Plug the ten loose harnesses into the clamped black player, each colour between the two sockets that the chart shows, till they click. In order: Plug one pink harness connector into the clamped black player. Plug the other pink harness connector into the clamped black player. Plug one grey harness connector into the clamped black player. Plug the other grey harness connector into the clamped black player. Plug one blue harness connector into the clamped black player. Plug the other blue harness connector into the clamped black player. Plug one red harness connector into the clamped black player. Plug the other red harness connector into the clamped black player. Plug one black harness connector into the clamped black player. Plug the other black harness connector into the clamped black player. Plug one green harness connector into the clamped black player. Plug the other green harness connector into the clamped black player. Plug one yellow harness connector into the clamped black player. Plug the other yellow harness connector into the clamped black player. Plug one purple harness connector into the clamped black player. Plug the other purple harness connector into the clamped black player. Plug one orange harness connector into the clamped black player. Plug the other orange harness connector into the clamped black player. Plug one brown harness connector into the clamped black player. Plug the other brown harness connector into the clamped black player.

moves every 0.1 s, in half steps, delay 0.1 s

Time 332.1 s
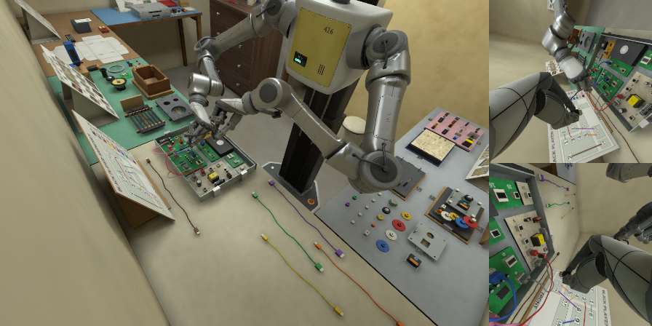C548 R457651410451567445572495430000t517539634i518560635m507548568r489547560e463616541 L483622391448577463560502420000t516462635i517441636m507451567r489453560e592611346

R445500593500508500500t505539480e509456582 L447542587495500512500t506459478
R446506594499510501500t505539480e513456577 L447542587493498510500t506459478
R450514590497510500500t505539480e514456570 L450540584493498510500t506459479
R451526583500508500500t505539480e512458557 L453538579495500509500t505460479
R457540574500506500500t505539480 L458534570496500507500t505460479i509543473
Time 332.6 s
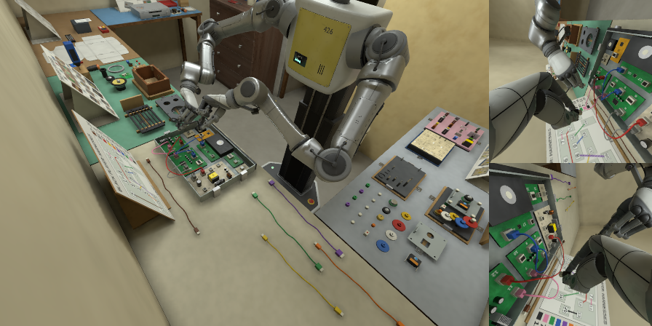C548 R442652435447567448566494425000t517539634i518560635m507548568r489547560e465603564 L468633414442570459560503420000t517461634i518440636m507451567r489453560e576626365

R465552562500504500500t505539480 L464530557497500506500t505459479
R472562548t505539480 L474526544499500504500t505459479
R482568535t505539480 L482520532t505459479
R490564523t505539480 L490516520t505459479
R496550513t505539480 L495514509t504467485i507536480r500500499
